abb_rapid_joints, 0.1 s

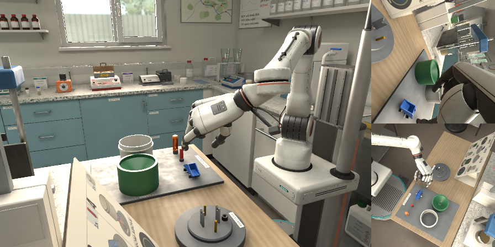R joints -37 3 106 -79 82 25, 561 128 146, -1 -61 -79, 100 -7 4, 50, tips 22 18 177, 22 115 178, 9 62 106, -14 57 94, -31 56 85. Torso joints 419. Camera 866 819 469, -33 -89 -32, -94 35 -1
MoveAbsJ [-36.7,3.1,106.0,-79.3,82.0,25.1], vmax, fine, tool0;
g_MoveTo 49.7;
Set_thumb [21.7,17.5,176.6];
Set_index [21.6,115.2,178.3];
Set_middle [8.5,61.9,105.5];
Set_ring [-14.2,57.0,93.9];
Set_little [-30.6,55.7,84.7];
Set_torso [419.3];

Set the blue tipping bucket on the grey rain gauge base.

MoveAbsJ [-37.4,6.5,108.0,-85.1,83.0,24.3], vmax, fine, tool0;
g_MoveTo 49.9;
Set_thumb [21.6,17.3,176.6];
Set_index [21.6,115.4,178.3];
Set_middle [8.5,61.8,105.0];
Set_ring [-14.3,57.1,94.0];
Set_little [-30.0,55.6,83.9];
